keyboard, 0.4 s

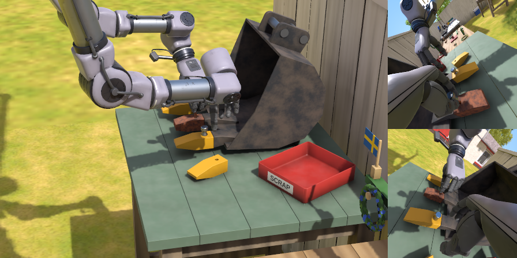R 58 762 1557, 0 100 0, 15 0 99, 60, tips 15 10 125, 24 84 125, 5 85 125, -14 84 122, -36 85 110. L -2 794 1710, 11 99 -5, -44 10 89, 7, tips 15 -37 123, 22 -59 125, 5 -59 125, -11 -54 122, -30 -55 110. Base. Camera 879, 0 45 89, 100 0 0

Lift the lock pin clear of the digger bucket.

L> r14 x7 thumb 0 3 1 index 1 -2 0 middle 0 -1 1 ring 0 1 0
